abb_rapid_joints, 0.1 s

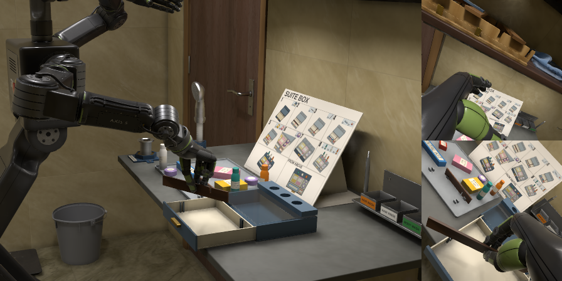R joints 87 119 -100 106 117 -46 -46, 282 -538 104, 6 3 -100, 95 32 7, 0, tips 15 40 124, 25 52 126, 6 54 125, -11 43 56, -22 42 51. L joints 114 12 -56 114 58 -92 143, 368 -123 550, 29 -87 -39, -95 -31 -2, 96, tips 15 12 123, 21 -106 124, 4 -106 125, -13 -107 122, -28 -104 102. Torso joints 444. Camera -328 -1829 598, 44 86 -25, 89 -45 2
T_ROB_R: MoveAbsJ [87.2,119.3,-99.9,106.1,117.2,-45.6,-46.3], vmax, fine, tool0;
T_ROB_R: g_MoveTo 0.0;
T_ROB_R: Set_thumb [14.7,39.5,124.2];
T_ROB_R: Set_index [24.6,52.4,126.0];
T_ROB_R: Set_middle [6.2,54.3,125.1];
T_ROB_R: Set_ring [-10.5,43.0,55.8];
T_ROB_R: Set_little [-22.0,41.8,50.8];
T_ROB_L: MoveAbsJ [114.4,11.9,-56.1,114.2,58.3,-92.0,142.9], vmax, fine, tool0;
T_ROB_L: g_MoveTo 96.0;
T_ROB_L: Set_thumb [15.0,12.0,123.1];
T_ROB_L: Set_index [21.1,-105.6,124.2];
T_ROB_L: Set_middle [4.0,-106.2,125.3];
T_ROB_L: Set_ring [-12.6,-106.9,121.5];
T_ROB_L: Set_little [-28.2,-104.4,102.2];
Set_torso [444.0];

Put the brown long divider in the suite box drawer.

T_ROB_R: MoveAbsJ [82.1,121.5,-99.9,108.3,110.7,-35.7,-32.3], vmax, fine, tool0;
T_ROB_R: Set_thumb [16.9,56.5,117.3];
T_ROB_R: Set_index [21.6,42.5,122.1];
T_ROB_R: Set_middle [5.8,46.8,121.3];
T_ROB_R: Set_ring [-10.3,42.5,55.9];
T_ROB_R: Set_little [-21.5,41.7,50.8];
